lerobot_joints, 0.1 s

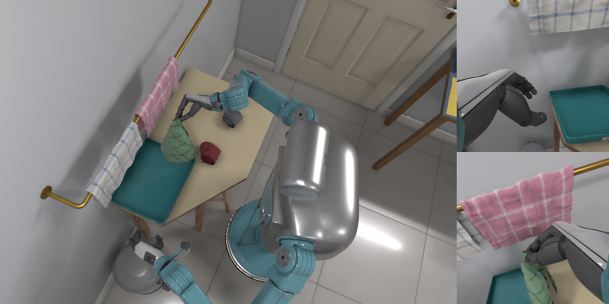R joints 70 42 -31 137 41 -105 120, 516 -174 1143, 52 62 -58, 73 -68 -8, 0, tips 13 42 125, 21 51 126, 3 47 126. L joints 41 57 -25 118 62 -52 52, 548 215 994, 18 -60 -78, -98 -3 -21, 45, tips 15 -16 124, 21 -77 125, 4 -77 125. Torso joints 258. Base. Camera 362 396 2213, -3 -41 -91, -98 -14 10
{"right_j1.pos": 70.0, "right_j2.pos": 42.0, "right_j3.pos": -30.6, "right_j4.pos": 136.5, "right_j5.pos": 41.4, "right_j6.pos": -104.6, "right_j7.pos": 120.1, "right_grip.pos": 0, "right_thumb_x.pos": 13.4, "right_thumb_y.pos": 42.0, "right_thumb_z.pos": 124.6, "right_index_x.pos": 20.6, "right_index_y.pos": 50.6, "right_index_z.pos": 125.7, "right_middle_x.pos": 3.5, "right_middle_y.pos": 46.6, "right_middle_z.pos": 125.6, "left_j1.pos": 41.1, "left_j2.pos": 57.1, "left_j3.pos": -24.6, "left_j4.pos": 117.7, "left_j5.pos": 61.5, "left_j6.pos": -52.1, "left_j7.pos": 51.5, "left_grip.pos": 47, "left_thumb_x.pos": 15.1, "left_thumb_y.pos": -16.3, "left_thumb_z.pos": 124.1, "left_index_x.pos": 21.4, "left_index_y.pos": -76.7, "left_index_z.pos": 125.2, "left_middle_x.pos": 3.9, "left_middle_y.pos": -76.9, "left_middle_z.pos": 125.4, "t1.pos": 258.2, "forward.pos": 0.0, "left.pos": 0.0, "turn_left.pos": 0.0}

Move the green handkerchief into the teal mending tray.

{"right_j1.pos": 71.3, "right_j2.pos": 43.8, "right_j3.pos": -31.7, "right_j4.pos": 136.4, "right_j5.pos": 42.1, "right_j6.pos": -103.9, "right_j7.pos": 114.6, "right_grip.pos": 1, "right_thumb_x.pos": 15.8, "right_thumb_y.pos": 54.2, "right_thumb_z.pos": 120.0, "right_index_x.pos": 19.8, "right_index_y.pos": 40.8, "right_index_z.pos": 121.8, "right_middle_x.pos": 4.2, "right_middle_y.pos": 42.5, "right_middle_z.pos": 123.4, "left_j1.pos": 41.8, "left_j2.pos": 58.0, "left_j3.pos": -24.6, "left_j4.pos": 115.3, "left_j5.pos": 64.9, "left_j6.pos": -51.2, "left_j7.pos": 47.1, "left_grip.pos": 48, "left_thumb_x.pos": 15.1, "left_thumb_y.pos": -15.6, "left_thumb_z.pos": 124.6, "left_index_x.pos": 21.4, "left_index_y.pos": -76.7, "left_index_z.pos": 125.2, "left_middle_x.pos": 4.0, "left_middle_y.pos": -77.3, "left_middle_z.pos": 125.4, "t1.pos": 258.2, "forward.pos": 0.0, "left.pos": -0.1, "turn_left.pos": 0.0}
